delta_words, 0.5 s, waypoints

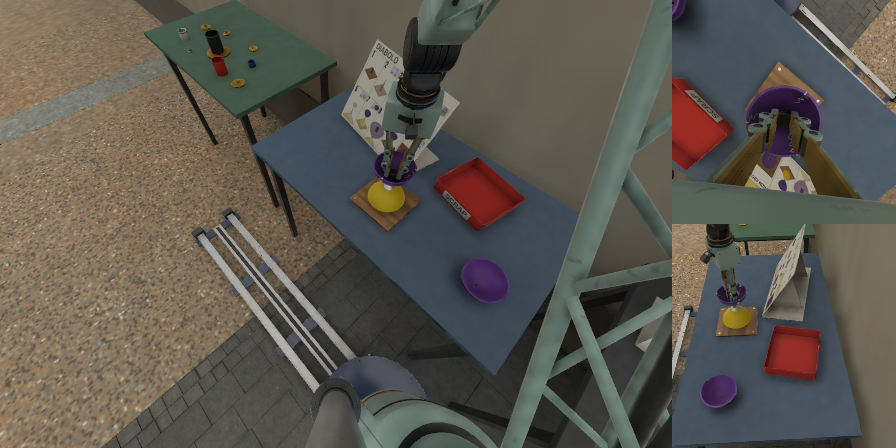R 174 592 515, 0 100 0, -96 0 29, 24. Camera 758, 0 88 48, 100 0 0

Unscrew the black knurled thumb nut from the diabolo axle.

R right 0 ccw 48 close 24
